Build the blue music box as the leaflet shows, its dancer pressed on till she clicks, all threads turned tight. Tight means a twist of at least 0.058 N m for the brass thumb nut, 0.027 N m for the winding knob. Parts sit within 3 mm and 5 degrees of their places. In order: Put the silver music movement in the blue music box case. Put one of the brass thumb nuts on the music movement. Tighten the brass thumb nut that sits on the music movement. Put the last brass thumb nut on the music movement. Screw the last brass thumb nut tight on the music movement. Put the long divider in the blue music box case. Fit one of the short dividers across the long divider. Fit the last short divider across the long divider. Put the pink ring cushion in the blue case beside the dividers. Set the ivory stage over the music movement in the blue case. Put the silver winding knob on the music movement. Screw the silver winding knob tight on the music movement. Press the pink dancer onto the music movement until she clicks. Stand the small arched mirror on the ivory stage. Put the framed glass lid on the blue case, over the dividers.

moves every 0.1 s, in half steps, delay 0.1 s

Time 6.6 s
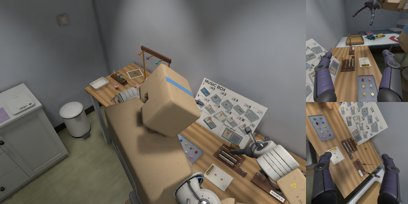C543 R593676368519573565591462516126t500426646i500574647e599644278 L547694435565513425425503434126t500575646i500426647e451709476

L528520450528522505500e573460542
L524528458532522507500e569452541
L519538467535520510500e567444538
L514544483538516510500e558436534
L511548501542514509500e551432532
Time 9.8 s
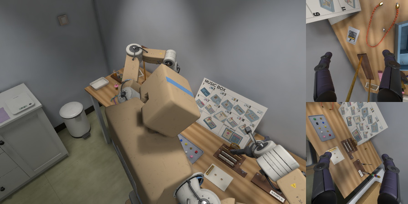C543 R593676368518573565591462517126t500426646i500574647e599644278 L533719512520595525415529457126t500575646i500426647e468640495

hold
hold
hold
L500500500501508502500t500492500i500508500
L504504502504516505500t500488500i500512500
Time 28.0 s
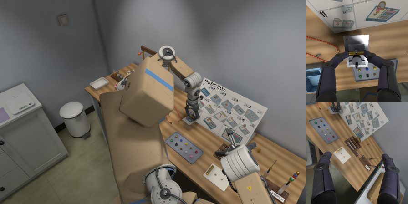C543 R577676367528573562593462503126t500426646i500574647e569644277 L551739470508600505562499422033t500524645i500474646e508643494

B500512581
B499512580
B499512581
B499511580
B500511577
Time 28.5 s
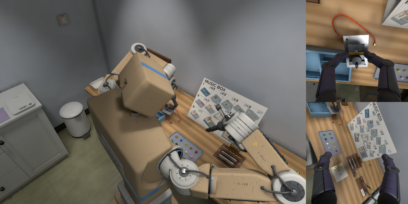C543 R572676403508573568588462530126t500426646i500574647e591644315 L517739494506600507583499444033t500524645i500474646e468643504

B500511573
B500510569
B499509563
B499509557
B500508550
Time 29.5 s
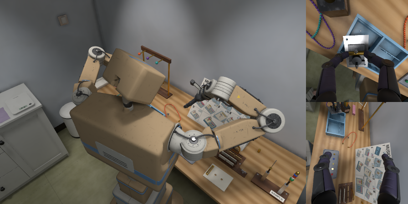C543 R548676446480573565568462563126t500426646i500574647e601644373 L461739507503600509598499481033t500524645i500474646e413643497

hold
hold
hold
hold
L503502500500506500500
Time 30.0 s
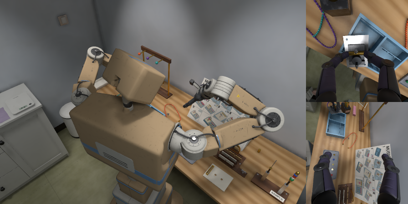C543 R548676446480573565568462563126t500426646i500574647e601644374 L461739507503600509598499482033t500524645i500474646e412643497

L508508503502516499500
L514516504502530499500
L515522505503542497500
L516528507506550498500
L515528505506552498500
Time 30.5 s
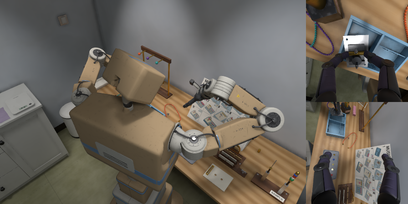C543 R548676446480573565568462563126t500426646i500574647e601644374 L464743508505599510592499462033t500524645i500474646e414645497

L511526504506548498500
L506524500504540499500e498528504
L503516500503526497500
L500512500502514499500
L500504500502506499500
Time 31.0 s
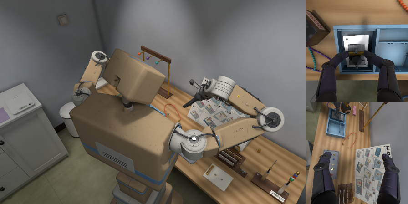C543 R548676446480573565568462563126t500426646i500574647e601644374 L467751510510599511571500430033t500524645i500474646e414651498

L500500497
hold
L497498497500500500500
hold
hold
L499496498t500470486i500545475
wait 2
L499500498498500501500
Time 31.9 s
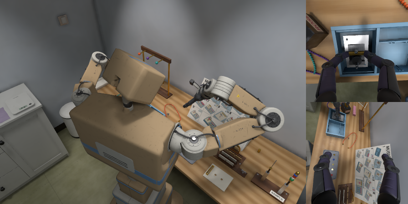C543 R548676446480573565568462563126t500426646i500574647e601644374 L467752510511599511569500428033t500524645i500474646e414652498

L497504497
L497506497497500503500
L497506497495498504500
L499506496
L499504498498498501500
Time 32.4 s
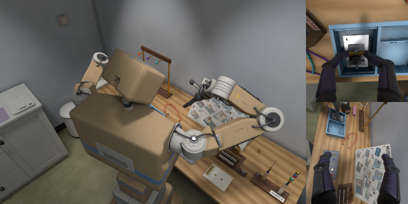C543 R548676446480573565568462563126t500426646i500574647e601644374 L467754509509599508569500428033t500524645i500474646e416653498

hold
L497498497
hold
L499498498
hold
hold
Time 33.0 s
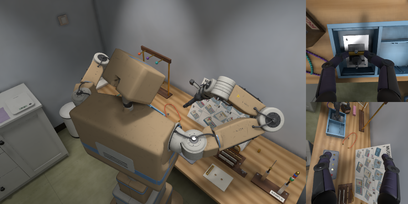C543 R548676446480573565568462563126t500426646i500574647e601644374 L467755509508599508570500428033t500524645i500474646e417653498

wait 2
L499496498501500502500
hold
L499498498501502502500
L499500498
L497502497
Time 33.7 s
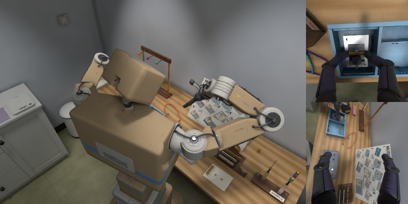C543 R548676446480573565568462563126t500426646i500574647e601644374 L467755509507599508570501428033t500524645i500474646e417653498

L497502497
L499504498
L499508498
L499512498
L499510498
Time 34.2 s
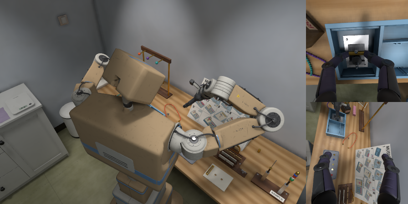C543 R548676446480573565568462563126t500426646i500574647e601644374 L467757509507599508569501428033t500524645i500474646e418655498

L499506498
hold
hold
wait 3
Rt500512500i500488500 L499500498t500484495i500525491
Lt500499500i500501500
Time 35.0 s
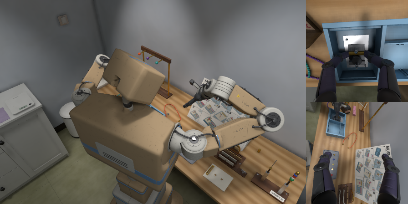C543 R548676446480573565568462563126t500426646i500573647e601644374 L467759509507599508569501428033t500524645i500474646e418656498

Rt500510499i500490499 Lt500502500i500498500
Rt500507499i500490499 Lt500504500i500497500
Rt500506500i500489500
Rt500506500i500488500 Lt500501500
Rt500506500i500488500
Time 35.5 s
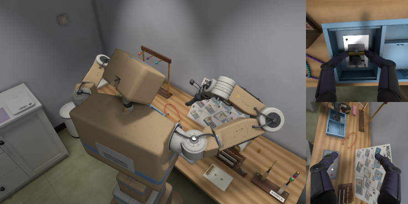C543 R548676446480573565568462563093t500443646i500553647e601644374 L467759509507599509569501428040t500528646i500472646e419656498

Rt500507500i500488500 Li500498500
Rt500508500i500488500
Rt500508500i500488500 Li500497500
Rt500508500i500488500
Rt500508500i500488500
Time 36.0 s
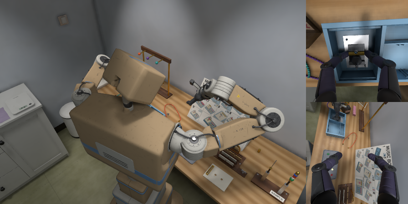C543 R548676446480573565568462563064t500455646i500535647e601644374 L467759509507599509569501428040t500528646i500472646e419656498

Rt500509500i500488500
Rt500512500i500495500 Li500496501
Rt500512500i500495500
Rt500512500
Rt500504499i500491498
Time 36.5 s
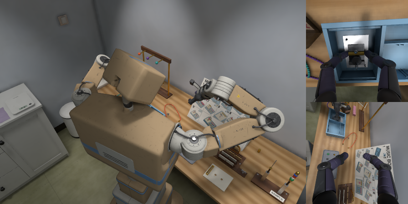C543 R548676446480573565568462563035t500471646i500523647e601644374 L467759509507599509569501428040t500528646i500471646e419656498

Rt500515495i500475490
Rt500504499i500495498 Li500496500
Rt500512497i500489496
Rt500495503i500515505
L497496500
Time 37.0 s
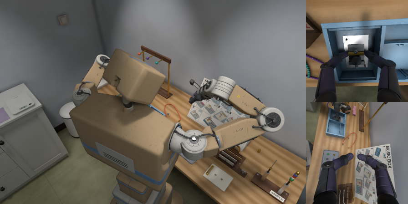C543 R548676446480573565568462563005t500485643i500507642e601644374 L467759509507599509569501428041t500528646i500471646e419656498

L497490500
L497478500i500496500
L497464500
L496456498
L497448500t500502500i500502500
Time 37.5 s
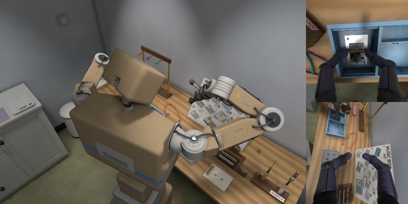C543 R548676446480573565568462563027t500478646i500521646e601644374 L467754509507599509569501428044t500528646i500468646e418654498

L497442505504500499500
L490434522510500497500
L479422549520498493500
L474424565523498490500
L474438565520500493500
